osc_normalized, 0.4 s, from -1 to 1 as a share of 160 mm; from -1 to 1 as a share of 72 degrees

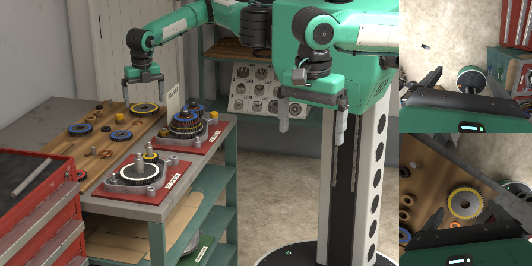R 211 -604 54, 0 -1 -100, -85 53 0, 108. L 675 236 307, 0 0 -100, 0 -100 0, 110. Base. Camera 1765 771 836, -74 -55 -40, -58 81 -3

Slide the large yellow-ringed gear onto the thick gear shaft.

[0.001, -0.002, -0.122, 0.000, 0.000, 0.000, -0.96, 0.000, 0.000, 0.000, 0.000, 0.000, 0.000, -1.00, 0.000, 0.000, 0.000]
